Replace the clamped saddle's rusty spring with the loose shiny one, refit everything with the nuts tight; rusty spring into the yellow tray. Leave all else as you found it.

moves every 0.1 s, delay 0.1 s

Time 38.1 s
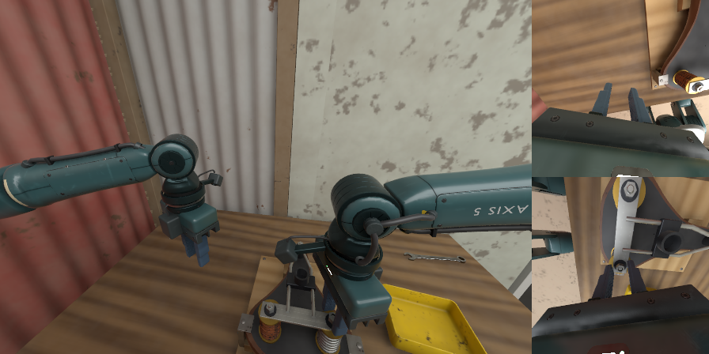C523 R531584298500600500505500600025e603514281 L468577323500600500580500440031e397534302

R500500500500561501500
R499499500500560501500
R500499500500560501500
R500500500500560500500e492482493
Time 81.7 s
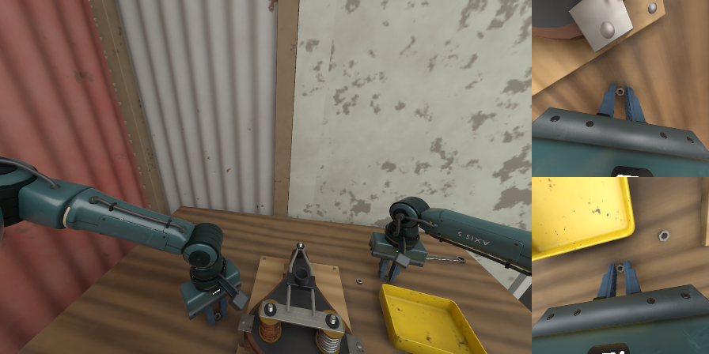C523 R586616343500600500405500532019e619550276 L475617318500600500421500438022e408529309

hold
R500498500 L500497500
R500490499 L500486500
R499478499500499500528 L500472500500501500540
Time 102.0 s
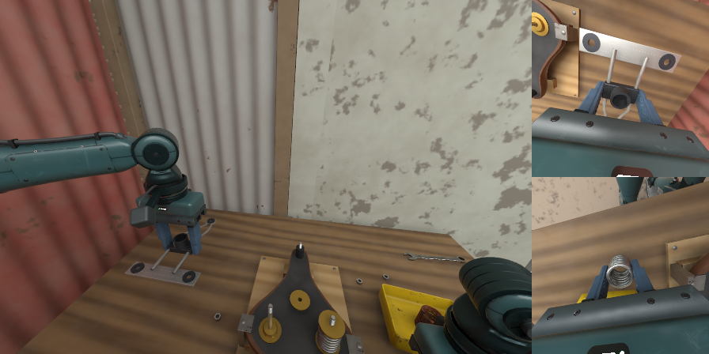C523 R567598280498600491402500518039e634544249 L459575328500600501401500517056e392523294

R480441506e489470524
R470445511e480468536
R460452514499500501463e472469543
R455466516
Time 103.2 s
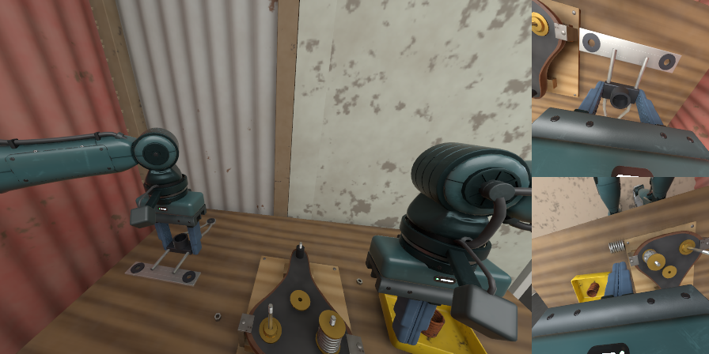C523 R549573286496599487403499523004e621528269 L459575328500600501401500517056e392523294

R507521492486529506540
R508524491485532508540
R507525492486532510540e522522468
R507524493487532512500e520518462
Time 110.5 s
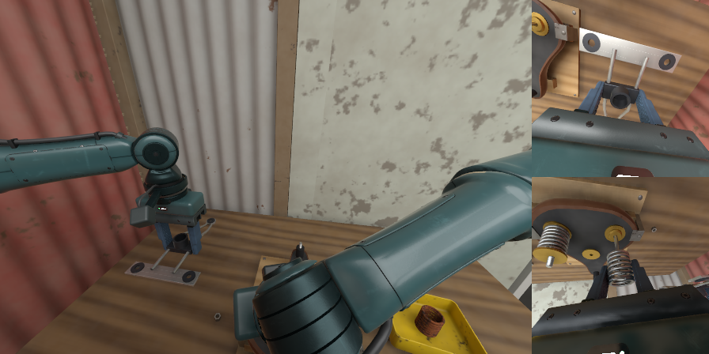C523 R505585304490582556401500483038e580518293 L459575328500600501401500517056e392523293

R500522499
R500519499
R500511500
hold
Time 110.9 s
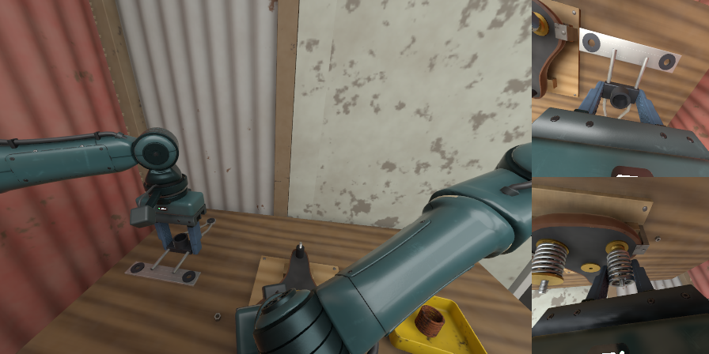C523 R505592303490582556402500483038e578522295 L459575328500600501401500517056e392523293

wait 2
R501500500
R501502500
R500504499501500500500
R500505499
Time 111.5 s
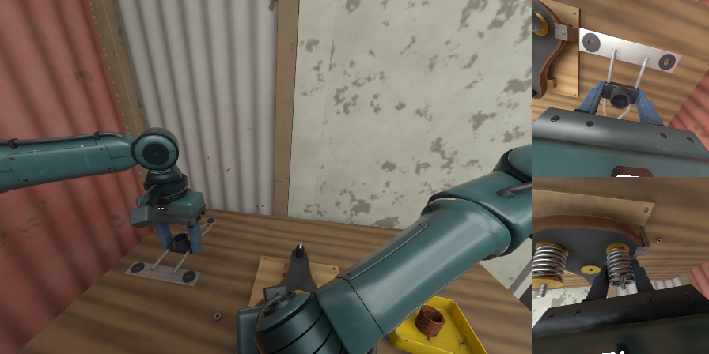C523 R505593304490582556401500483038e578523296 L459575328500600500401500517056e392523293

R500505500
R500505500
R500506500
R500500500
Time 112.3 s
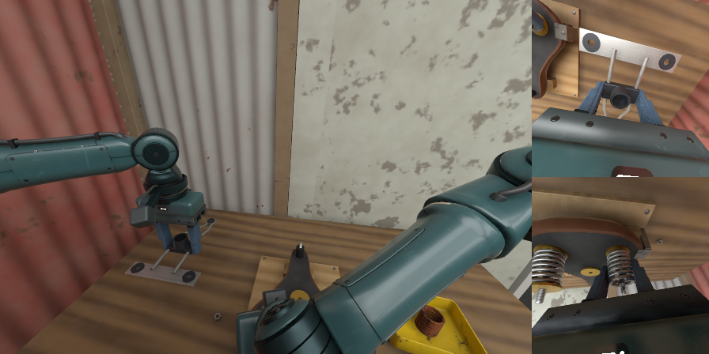C523 R505594304490582557401500483038e577523296 L459575328500600501401500517056e392523293

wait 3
R500500502
R500501502
R500504501
R500505500
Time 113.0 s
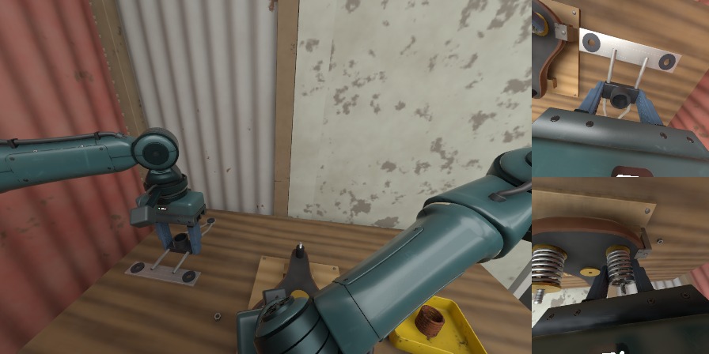C523 R505595304490582557401500483038e578524296 L459575328500600501401500517056e392523293

R500505499
R500503499
hold
R500500499
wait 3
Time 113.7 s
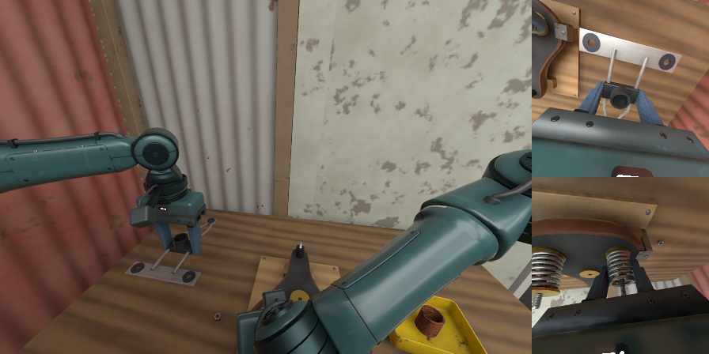C523 R505595304490582557401500483038e577524296 L459575328500600500401500517056e392523293

hold
hold
R500500499500500500514
hold
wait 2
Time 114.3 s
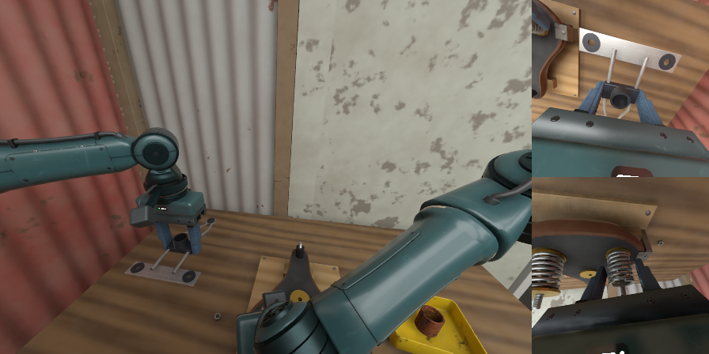C523 R505595304490582557401500483052e577524296 L459575328500600501401500517056e392523294

R500495500
R500485500
R501474500498501500506
R502468500494503499500
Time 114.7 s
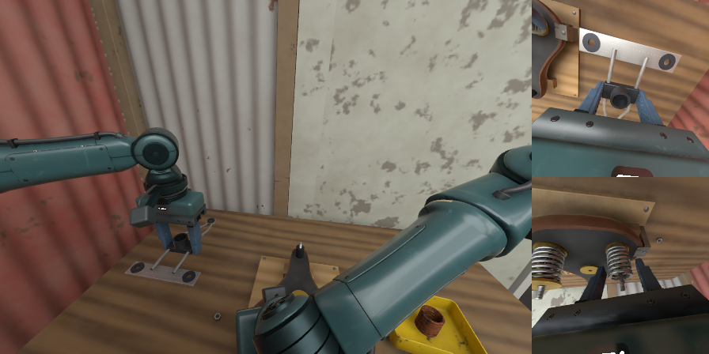C523 R505590304490582556401500483054e579521295 L459575328500600501401500517056e392523293

R506467502489506499500
R514468509484509499500
R523475516480512499500
R530490522479512499500
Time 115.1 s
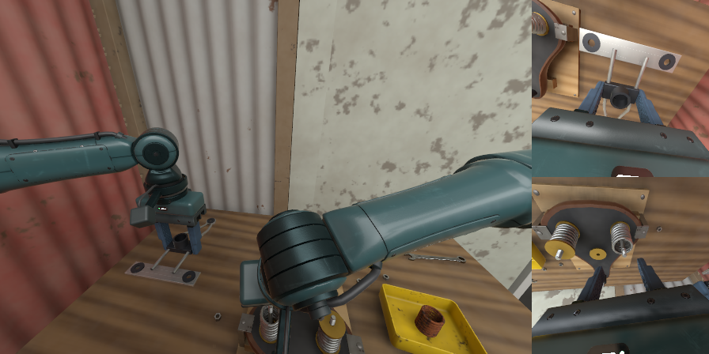C523 R509578307496591542400499493058e584517292 L459575328500600501401500517056e392523294

R531509523478512500500
R525527518479512501500
R516534510481511501500
R508532503485509501500
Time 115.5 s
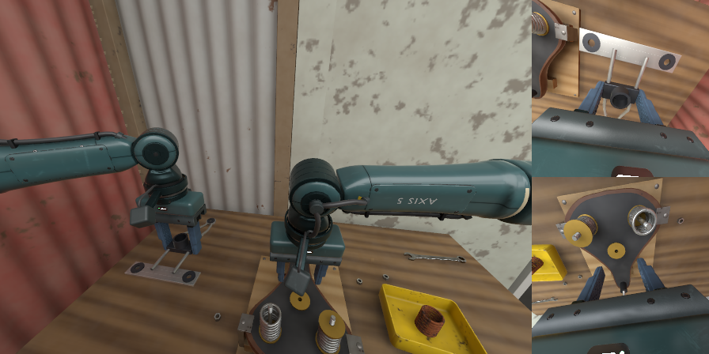C523 R520585315501600509401500512058e593527292 L459575328500600501401500517056e392523293

R503522500490506501500
R500511499
hold
R500500500
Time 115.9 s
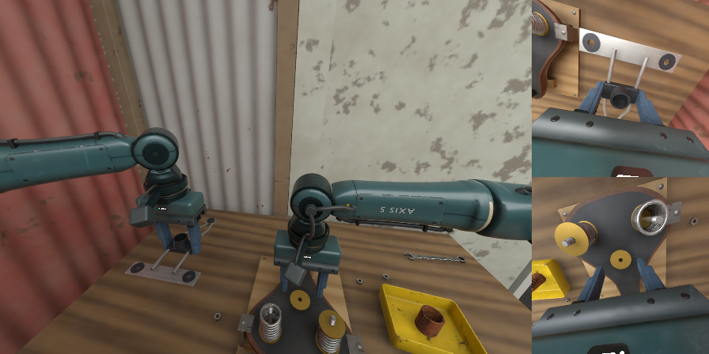C523 R521591315500600500402500518058e593531293 L459575328500600501401500517056e392523293

hold
R500503500
R500512500
R500520500
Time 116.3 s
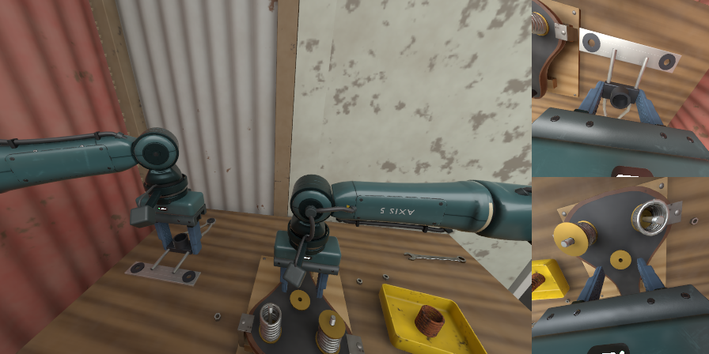C523 R521593315500600500402500517058e593532293 L459575328500600501401500517056e392523294

R500522501
R500518500
R500509500
R500503500500500500460
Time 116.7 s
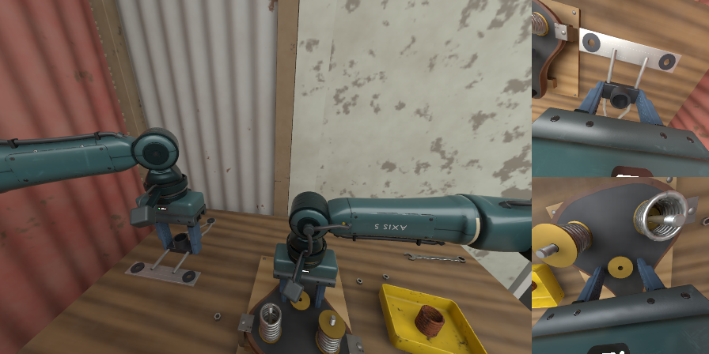C523 R521600315500600500402500517058e593535294 L459575328500600500401500517056e392523293

R500500500500500500460
R500500500500500500460
R500499500500500500460
R500499500500500500490
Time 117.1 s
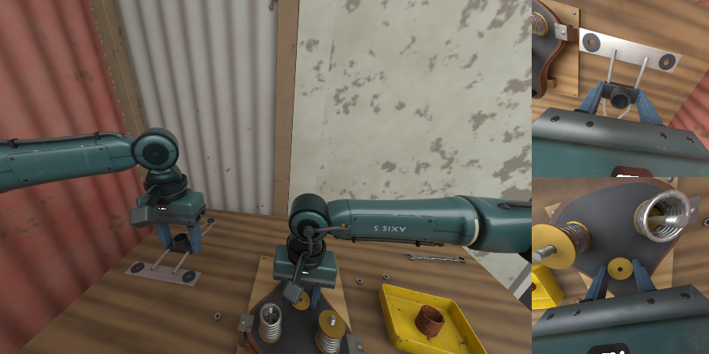C523 R521600315500600500402500518041e593536294 L459575328500600501401500517056e392523293

R500500500500500500490
R500500500500500500490
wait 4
R500489500
R500477499
R500465499
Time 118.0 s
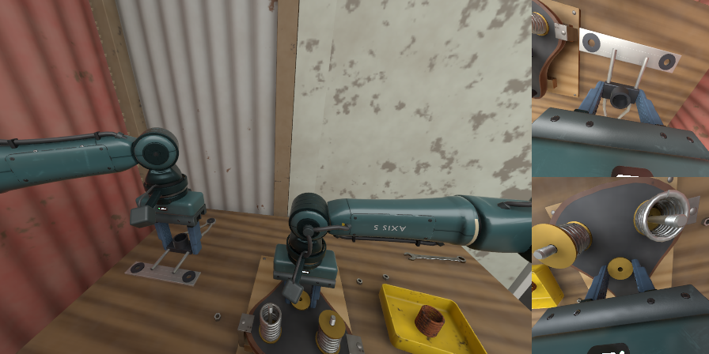C523 R521599315500600500402500517041e593535294 L459575328500600500401500517056e392523293

R498459498
R489455491e492474497
R478459482500500500500e484473499
R467475474
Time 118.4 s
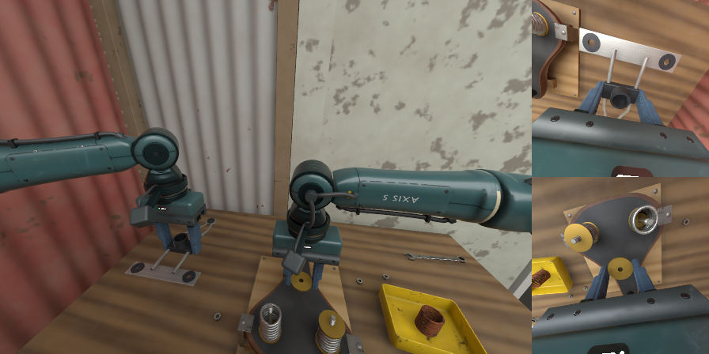C523 R518580313500600500402500517041e589524292 L459575328500600500401500517056e392523293

R463494471
R472508478
R486514488500500501500
R496511496
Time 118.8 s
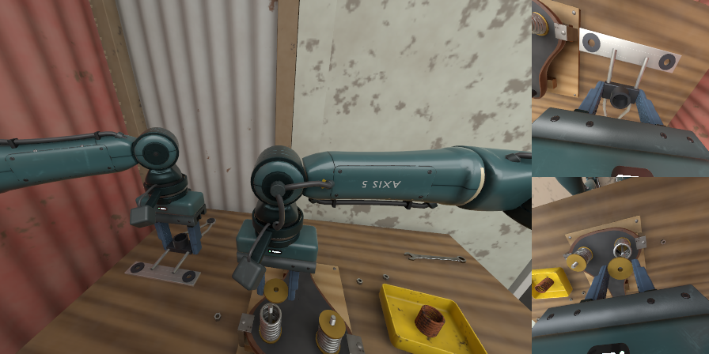C523 R506578303501600500402501517041e581522295 L459575328500600500401500517056e392523294

R499505499
hold
hold
hold
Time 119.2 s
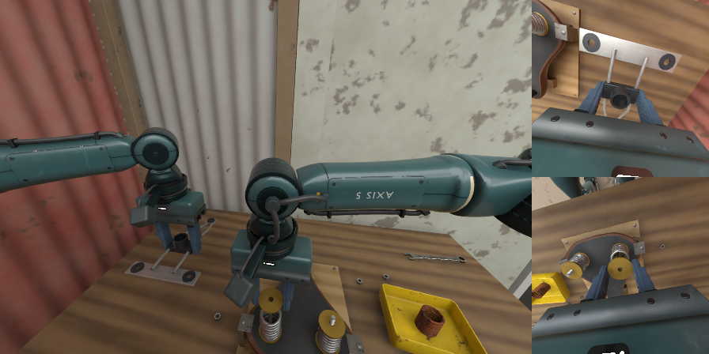C523 R505580302500600500402500518041e580523295 L459575328500600501401500517056e392523293

R500502500
R500504500
R500505500
R500505500
R500505500
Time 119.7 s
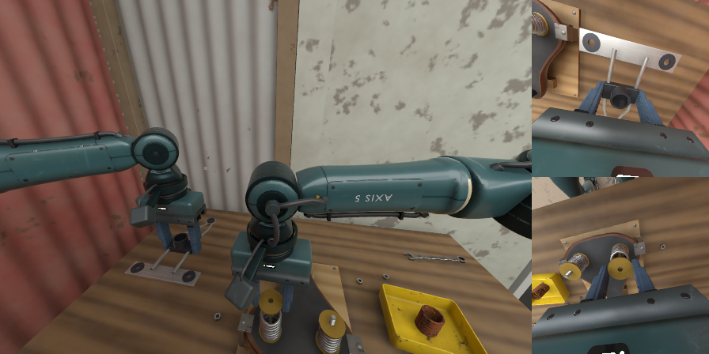C523 R505582302500600500402500518041e580524295 L459575328500600501401500517056e392523293

R500505500
R500505500
R500505500
R501506500
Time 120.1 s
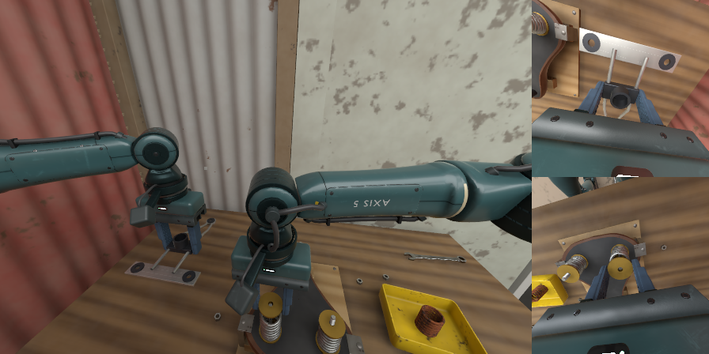C523 R505584302500600500402500518041e580525296 L459575328500600501401500517056e392523293

R501506500
R501505500
R500505500
R500505500
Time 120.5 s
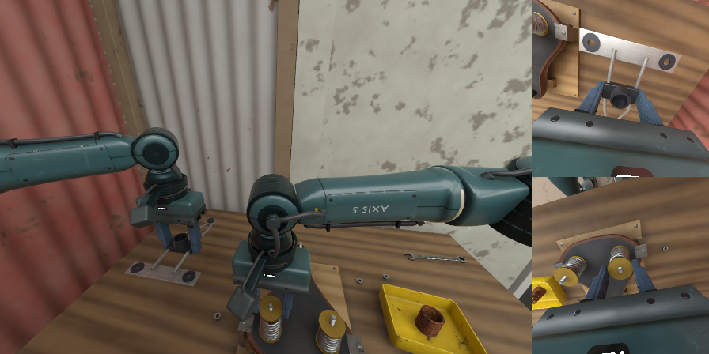C523 R505586302500600500402500518041e580526296 L459575328500600501401500517056e392523294

R500505501
R500505500
R501505500
R501504500
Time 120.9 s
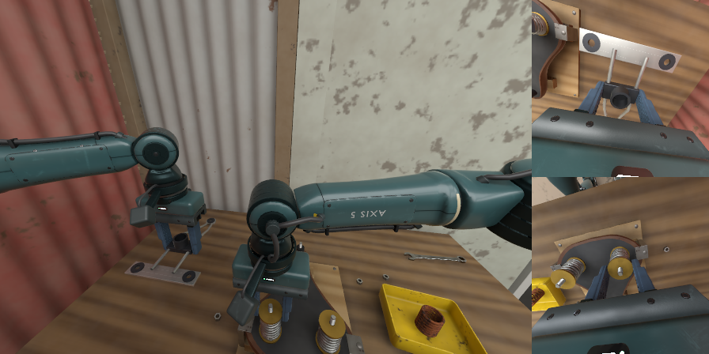C523 R505588302500600500402500518041e580527296 L459575328500600501401500517056e392523294

hold
R500500500
hold
hold
hold
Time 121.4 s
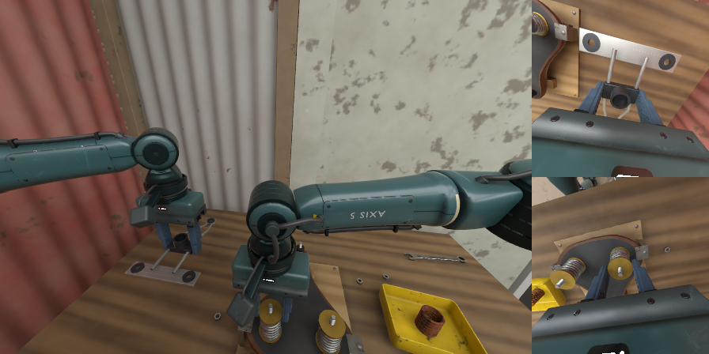C523 R505588302500600500402500518041e580527296 L459575328500600500401500517056e392523294

hold
hold
R500500500500500500515
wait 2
R500500500
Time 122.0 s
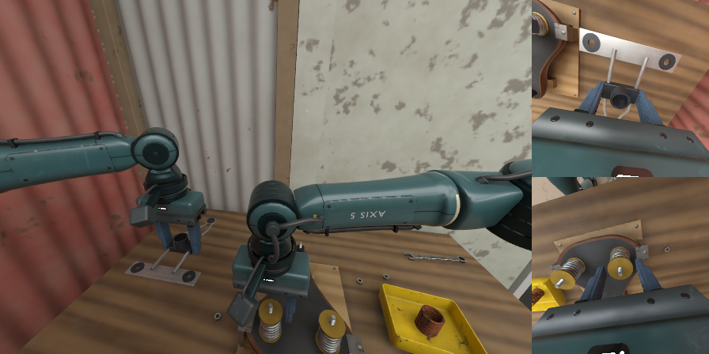C523 R505588302500600500402500518056e580527296 L459575328500600501401500517056e392523293

hold
R500492500
R501481500500500500472
R511474505500501500500
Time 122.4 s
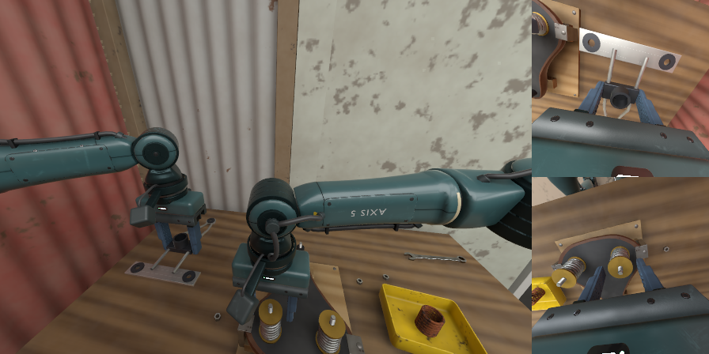C523 R505585303500600500402500517053e580525296 L459575328500600500401500517056e392523293

R526474512
R542480520500502500500
R553487526500502500500
R558493528500503500500
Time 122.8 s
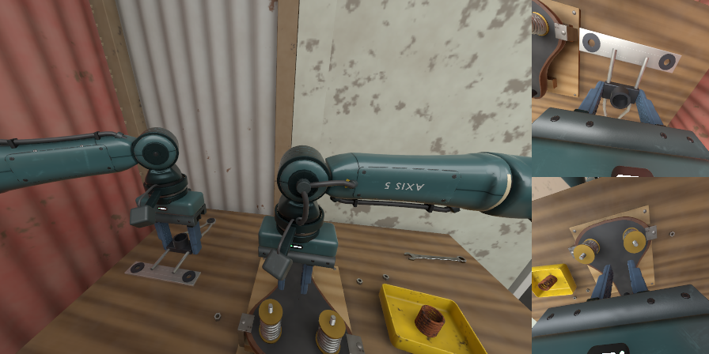C523 R521576310500600500402500520028e594524290 L459575328500600501401500517056e392523293

R559496528
R558498528500502499500e534505479 L509499498
R559500528500503499500e529505480 L522499496
R560502528500503499500e526507481 L536499494
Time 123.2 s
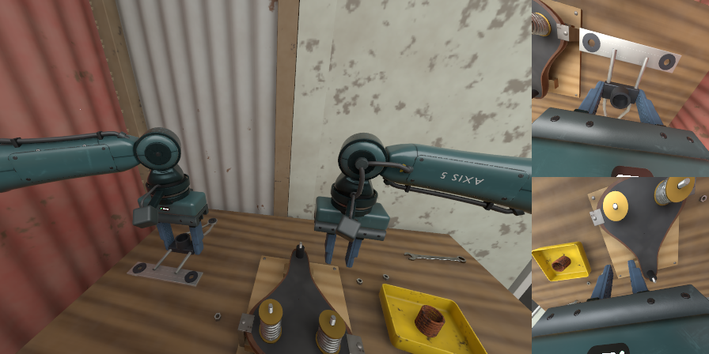C523 R545575322500600500403500524028e609527282 L463575327500600501401500517056e395522296

R559506528500502500500e522509483 L545499492
R557511528500502500500 L549499491
R556518527500503499500 L550499491
R551527525500503499500 L550500491
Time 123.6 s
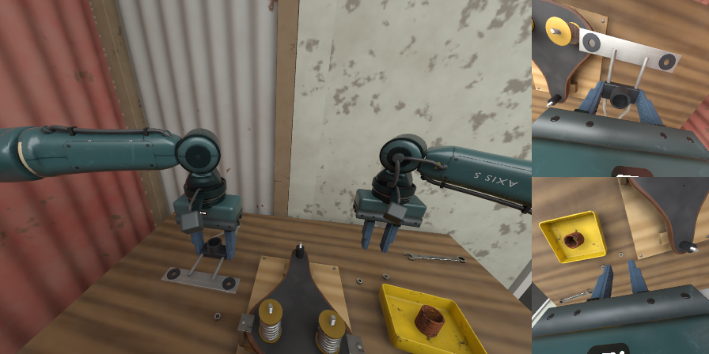C523 R568580334499600500404500527028e616532276 L482575324500600501401500517056e410516305

R547537522 L551500491e545487517
R537547518501502500500 L550500491
R527554513501503499500 L551500491
R514550507 L549504492
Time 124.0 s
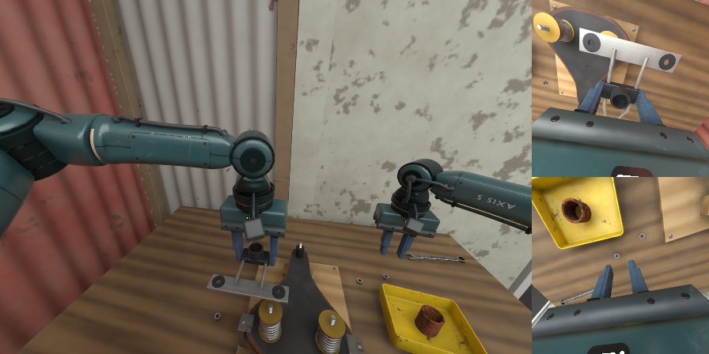C523 R584598342500600500405500530028e619540275 L503575320500600500402500517056e429512312

R506539504 L549506492
R502522501500501500500 L539510493501499500500e539500505
R500509500 L525513495e526501503
L511511498e512502502
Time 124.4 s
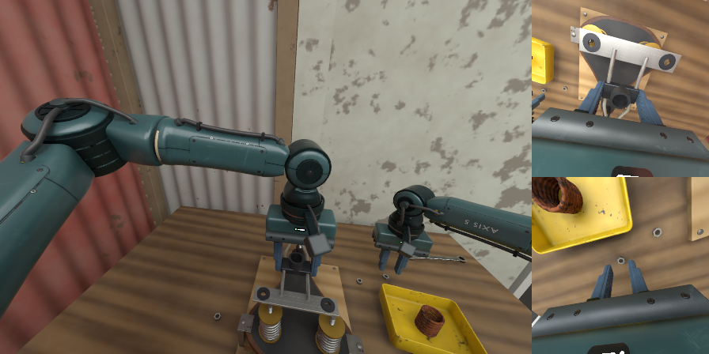C523 R586609343500600500405500532028e619545275 L519578317500600501401499517056e443512314

L503505500500500499500e503502501
hold
hold
hold
hold
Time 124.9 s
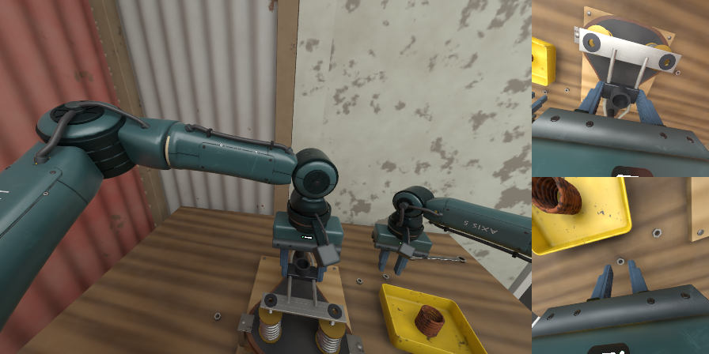C523 R586609343500600500405500532028e619545275 L521581317501600501401500517056e446513315

L500500500
L500501500
L500503500
L500504499
L500504499
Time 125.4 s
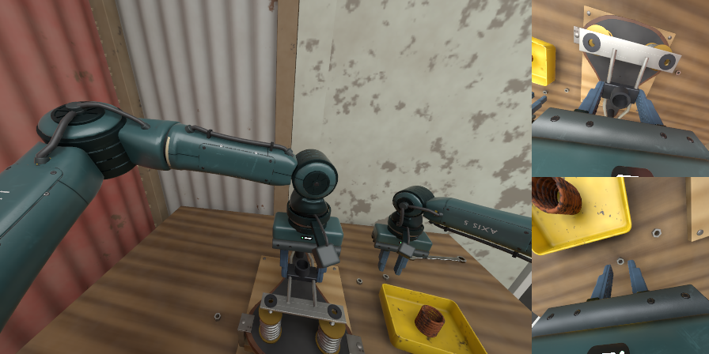C523 R586609343500600500405500532028e619545275 L521581317501600501401500517056e447513315

hold
L499501500
hold
L500500500
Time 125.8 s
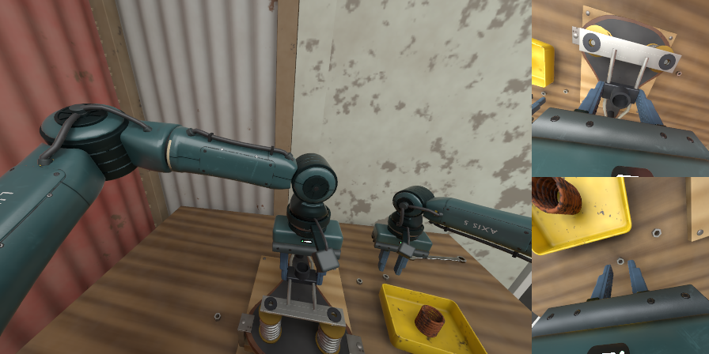C523 R586609343500600500405500532028e619545275 L521583317501600501401500517056e446514315

L501500500499501500500
hold
hold
hold
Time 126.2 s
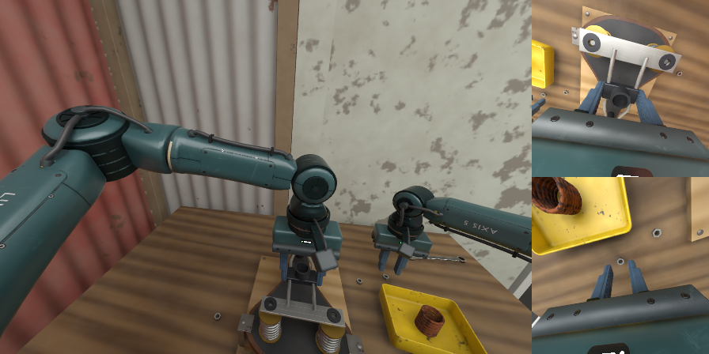C523 R586609343500600500405500532028e619545275 L521583317501600500402500517056e447514316

L500500500
L499500500500499500500
L499500500
L500500500
hold
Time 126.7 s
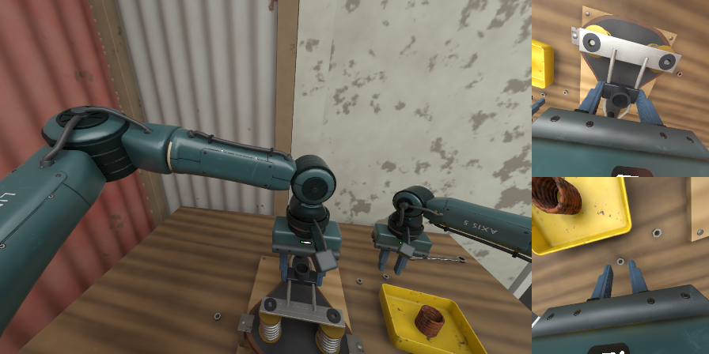C523 R586609343500600500405500532028e619545275 L521583317501600500401501517056e446514316

L500501500
L500502500
L500504500
L500504500
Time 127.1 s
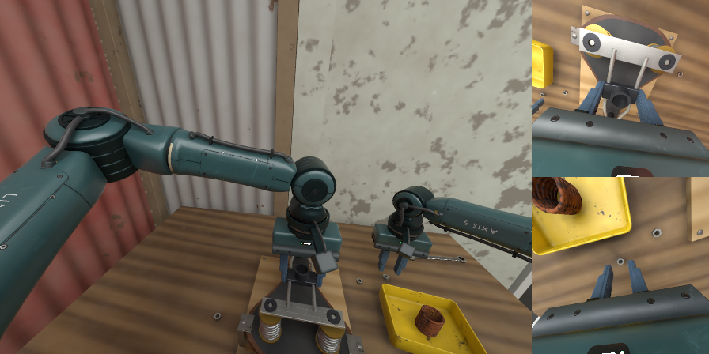C523 R586609343500600500405500532028e619545275 L521585317501600500401501517056e447515316

L500504500
L500504500
L500504500
L500504500
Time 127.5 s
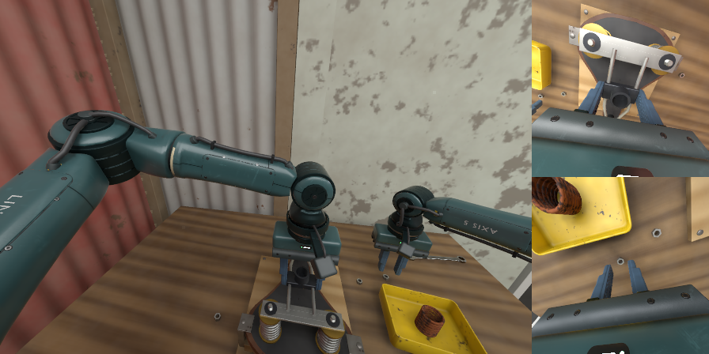C523 R586609343500600500405500532028e619545275 L521587317501600500401501517056e447516316

L500503500
hold
hold
L500499500
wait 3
L500500500500500500514
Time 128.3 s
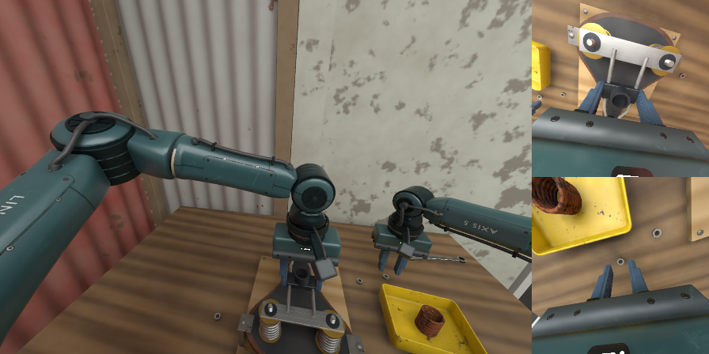C523 R586609343500600500405500532028e619545275 L521587317501600500401500517056e447516316

hold
hold
hold
L500499500
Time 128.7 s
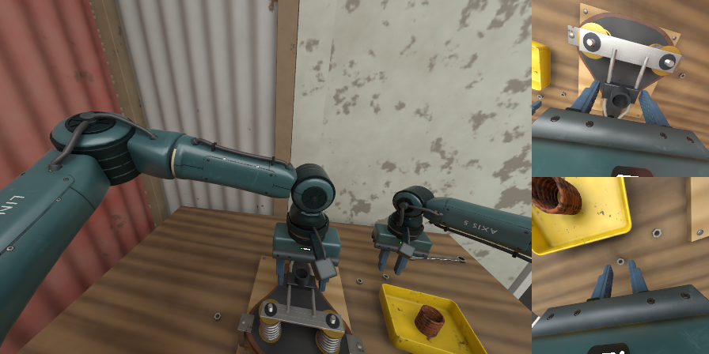C523 R586609343500600500405500532028e619545275 L521587317501600500401500517070e447516316

L500491500
L499482500500500500460
L497474500500499500460
L491471500500496500462
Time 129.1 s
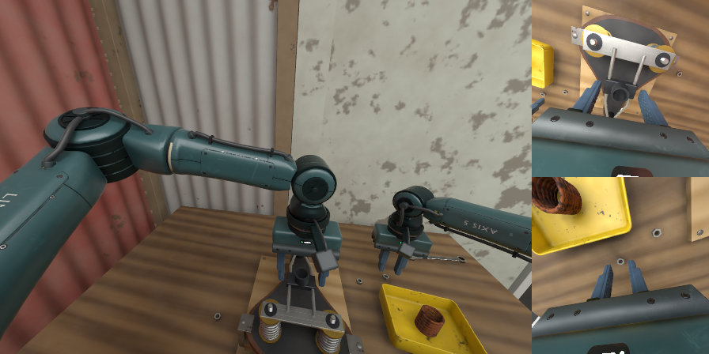C523 R586609343500600500405500532028e619545275 L521582317500600500401500517062e447515316

L473477500500489500500
L453486501500483500500e454490488
L441495501500480500500e443494485
L439502501500480500500e442501483
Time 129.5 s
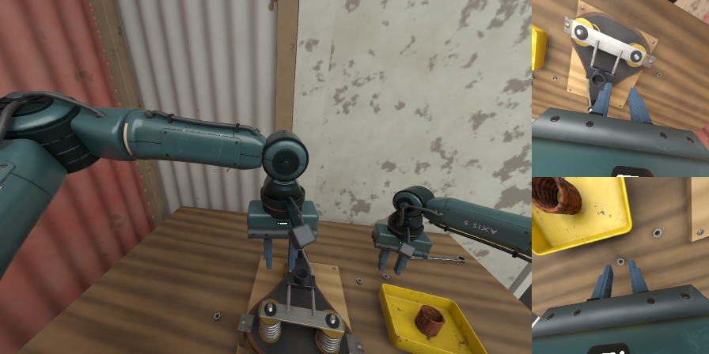C523 R586609343500600500405500532028e619545275 L507574317501600501400501499028e435510312

L442514501499479500500e445510483
L446526501499479500500e451516484
L456540501499479501500
L468550501500479501500
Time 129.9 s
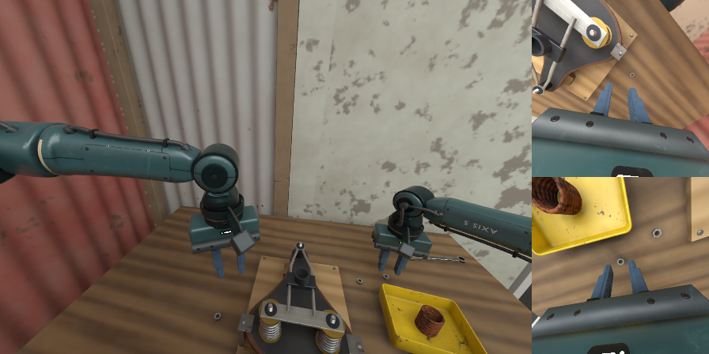C523 R586609343500600500405500532028e619545275 L482584318501600500406501466028e409516305

L480556501500480501500
L487555501500481500500
L494545501500485500500e501516507
L497532500500489500500
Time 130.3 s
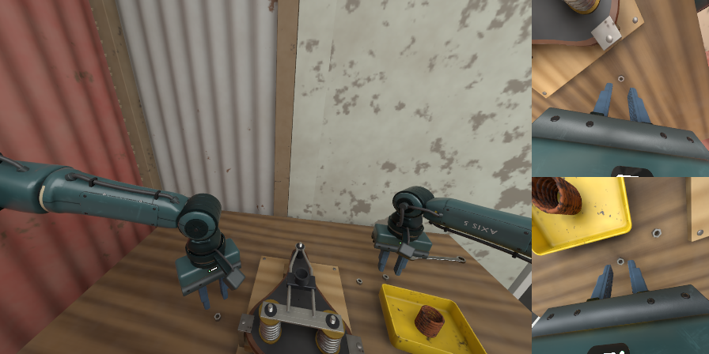C523 R586609343500600500405500532028e619545275 L476606317500600500418500442028e406525306

L500516500500494500500
hold
hold
hold
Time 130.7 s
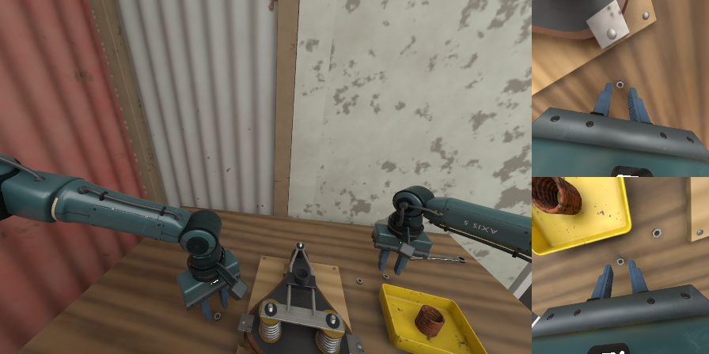C523 R586609343500600500405500532028e619545275 L475610317500600500422500438028e406527307

hold
R500508500500504500496 L500507501500506500496
R500516500500507500500 L501515501500510500500
R500518500500506500500 L501518501500508500500
R500514500 L500515500
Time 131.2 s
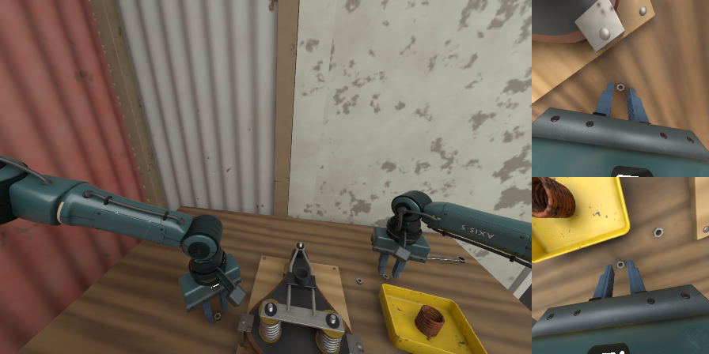C523 R586614342500600500408500538024e619547275 L476614318500600500416500446024e407529309

R500508500 L500508500
R500503500501500500476 L500503500500500500476
L500500500
hold
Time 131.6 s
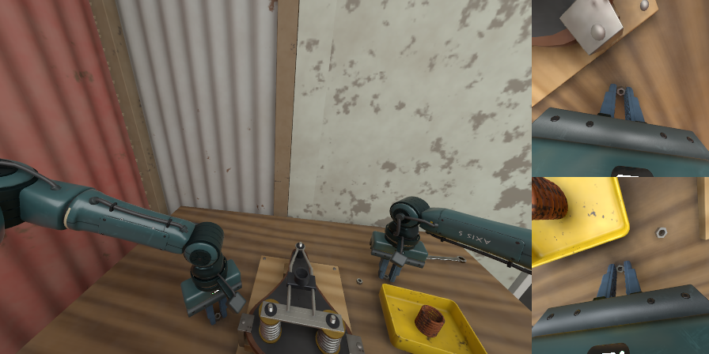C523 R586616343500600501408500539013e619548275 L476617318500600500416500446013e408530309

hold
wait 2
R500490500500498500500 L500491500500499500500
R499479500499495500500 L500480500500497500500
R496462500500489500500 L501465499500494500500e496482492
